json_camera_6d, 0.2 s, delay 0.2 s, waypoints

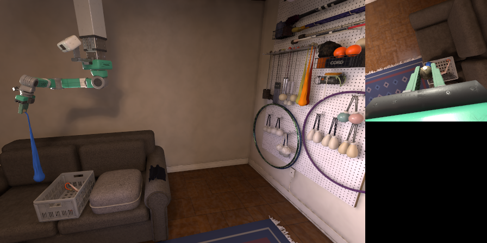R -1123 -72 1167, -40 89 20, -11 -27 96, 26. Base. Camera 1552, -2 -96 -27
{"arm": {"position": [-1.123, -0.072, 1.167], "rotation": [-0.909, -0.361, -0.210, -0.114, -0.269, 0.956], "gripper": 0.026}, "base": [0.000, 0.000, 0.000]}

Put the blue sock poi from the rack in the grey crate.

{"arm": {"position": [-1.122, -0.028, 1.179], "rotation": [-0.909, -0.361, -0.210, -0.114, -0.269, 0.956], "gripper": 0.000}, "base": [0.000, 0.000, 0.000]}
